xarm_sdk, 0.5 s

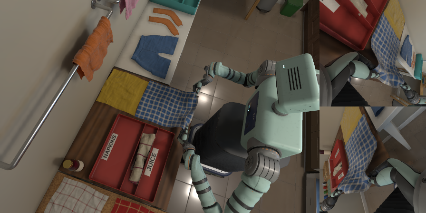R 364 -112 71, 0 100 -1, 57 -1 -82, 0, tips 11 38 104, 18 40 105, 3 40 106. L 367 109 78, 0 -100 0, -57 0 82, 0, tips 12 -33 105, 19 -43 106, 4 -35 103. Base. Camera 497 423 1024, 4 -38 -92, -95 -31 8
right.set_servo_cartesian([364.2, -111.6, 70.6, -90.5, -34.9, 0.2])
right.set_gripper_position(0)
right.move_thumb(10.8, 37.9, 103.5)
right.move_index(18.0, 40.1, 104.8)
right.move_middle(3.4, 39.6, 105.8)
left.set_servo_cartesian([367.4, 109.3, 78.3, 89.7, -34.8, 0.3])
left.set_gripper_position(0)
left.move_thumb(12.5, -33.5, 105.5)
left.move_index(18.7, -42.7, 105.7)
left.move_middle(4.0, -34.6, 103.1)
base.move(0.0, 0.0, 0.0)

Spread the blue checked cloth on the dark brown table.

right.set_servo_cartesian([350.6, -111.1, 54.1, -90.5, -34.8, 0.2])
right.move_thumb(18.7, 71.5, 81.1)
right.move_index(14.8, 16.0, 90.4)
right.move_middle(5.1, 26.0, 97.2)
left.set_servo_cartesian([357.6, 109.4, 59.0, 89.8, -34.8, 0.2])
left.move_thumb(18.2, -73.6, 80.7)
left.move_index(13.7, -15.2, 89.5)
left.move_middle(4.6, -26.2, 97.3)
base.move(0.0, -0.1, 0.0)
